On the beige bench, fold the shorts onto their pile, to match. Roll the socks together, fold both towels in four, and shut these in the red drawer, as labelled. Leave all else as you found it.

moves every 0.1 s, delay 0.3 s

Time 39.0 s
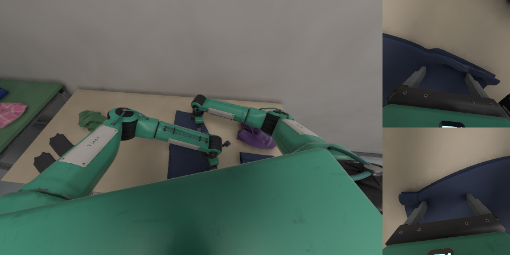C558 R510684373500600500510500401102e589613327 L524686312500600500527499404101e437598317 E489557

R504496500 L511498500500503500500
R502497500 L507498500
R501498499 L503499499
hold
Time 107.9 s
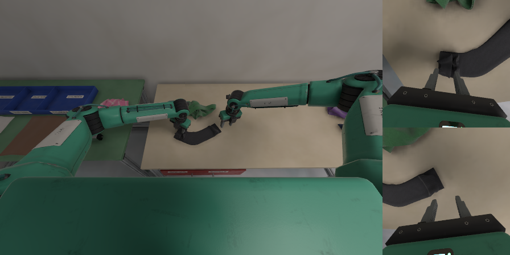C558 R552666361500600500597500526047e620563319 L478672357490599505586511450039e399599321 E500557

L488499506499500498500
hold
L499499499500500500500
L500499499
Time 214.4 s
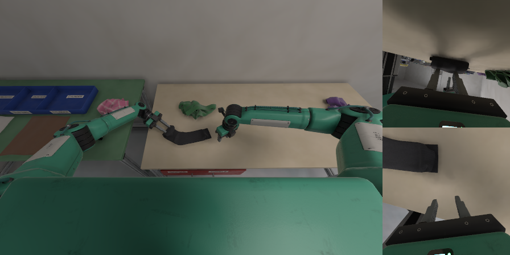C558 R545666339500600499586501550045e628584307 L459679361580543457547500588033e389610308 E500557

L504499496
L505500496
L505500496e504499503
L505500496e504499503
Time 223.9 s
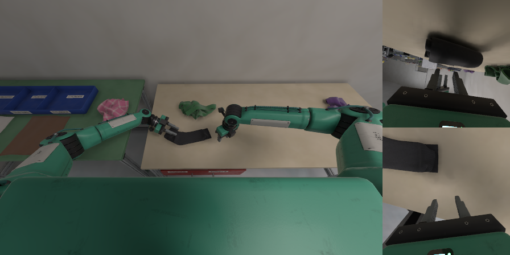C558 R545666339500600499586501550045e628584307 L474676356587542475527500596033e380610300 E500557

L482499505500505500500
L491499502
L498499500
hold
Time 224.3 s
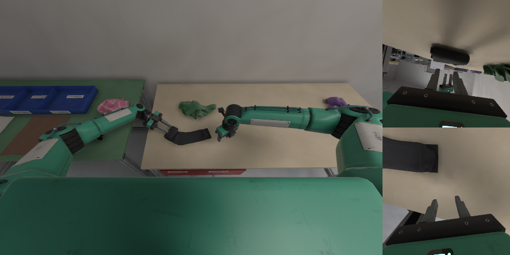C558 R545666339500600499586501550045e628584307 L462674359584542465538500592033e381608303 E500557

hold
R505498500 L501498498503503500500
R510497501 L501496498506506501500
R514495503501501500500 L500495498509509501500
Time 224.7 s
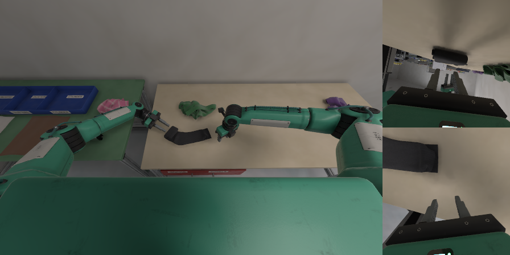C558 R545666339500600499586501550045e628584307 L460674360583542463540500591033e382607304 E500557

R517494503501502500500 L500494498511511501503
R518493504500502500500 L500495497512512501500
R517494503500502500503 L500496497512513501500
R517494503 L500495498513513501500
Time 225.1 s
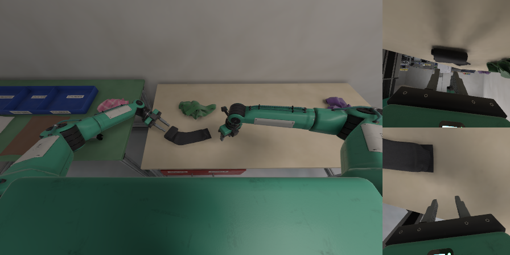C558 R550665340500600500587500549045e631583305 L460673359578547459550491586033e382606305 E500557

R517494503500502500500e508491494 L500496498512512502500
R517494504 L499497498512512502500
R517494504500502499500 L500497498512512501504
R516494503 L500498498512512501500
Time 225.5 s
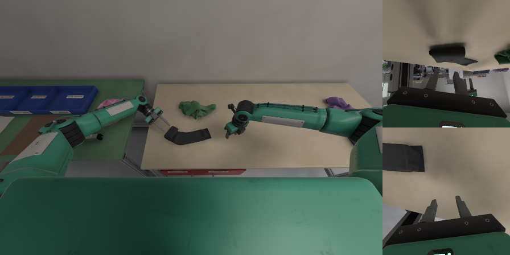C558 R557662342500600500588500547048e636580300 L460671359569556455566477572036e382603308 E500557

R516494503500501500500 L500498499512512501500e502492507
R516494503500502500500 L500498499512512501500
R516494503500502500503 L500499498512512501500
R515494503500502500500 L500500499513513501500
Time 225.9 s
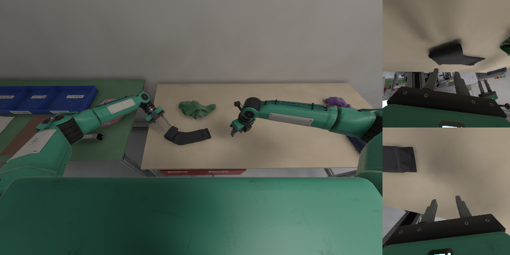C558 R565660344500600500589500545048e639577297 L460670359559566454578467553040e382600310 E500557

R515495503 L500501499512512501503
R514495503500501500500 L500501499512512501500
R513495503501502500500 L500501499512512501500
R512495502 L501501499512512501500
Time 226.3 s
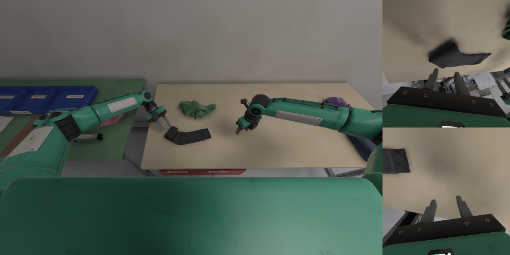C558 R572657345500600500591500542051e643575293 L460670359549576457587461530041e381597311 E500557

R511495502500501500500 L501501499512512501500
R511495502500502500500 L501502499512512501500e501493504
R511496502500502499503 L501503500512512502500
R512496502 L501502500513512502500
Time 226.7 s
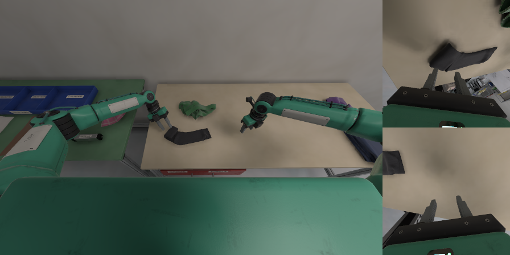C558 R577655347500600501591500541051e645573289 L460671359540584463591459506043e381595312 E500557

R512495502500501500500 L501503500513513501503
R513494502 L500504500512513501500
R515494503500502500500 L500505500512512501500
R517494504 L499507500511511501500
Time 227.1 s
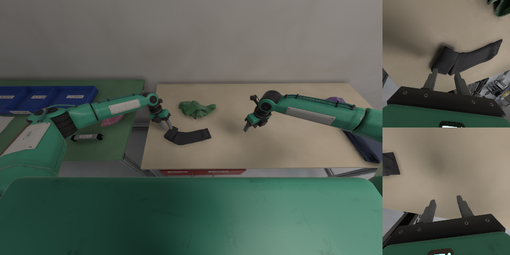C558 R583654348500600500592500538054e647572287 L461673359532591473591462481044e380593313 E500557

R518493504500502500500 L499509501510510501500
R517494503e504492495 L500516500506506500500
R514495503501501500500e503494496 L500521499
R508496502 L499514499
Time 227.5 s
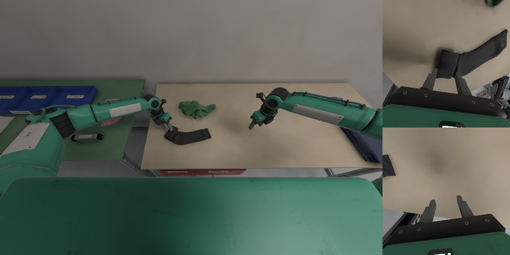C558 R590652350500600500593500536054e649570284 L461676360526595483586469459046e380592312 E500557

hold
hold
hold
hold
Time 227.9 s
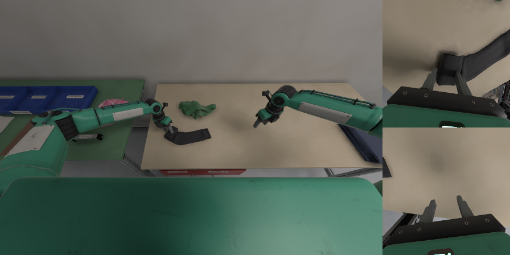C558 R595650351500600501594500535054e651568281 L461682360526596486584470455046e381595312 E500557

hold
R498499499
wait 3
L499500499501500500500
L499503499
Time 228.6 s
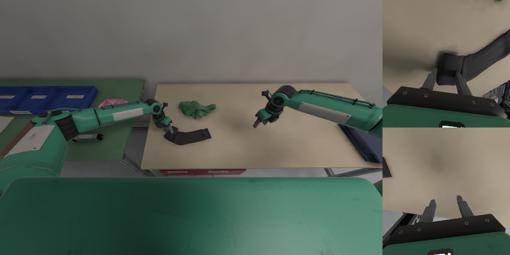C558 R595650351500600501594500535054e651568281 L461682360526596486584470455046e381595312 E500557

L499505499
L500505500
L500504500
L499504499
L499504499
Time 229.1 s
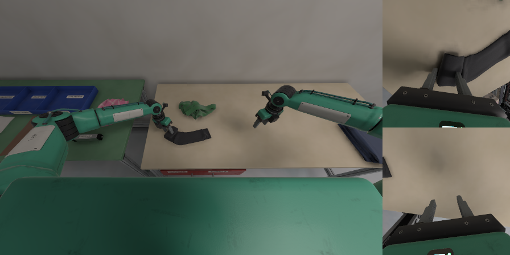C558 R595650351500600501594500535054e651568281 L461684360526596486584471455046e381596312 E500557

L499505499
L499504499
L499499499
hold
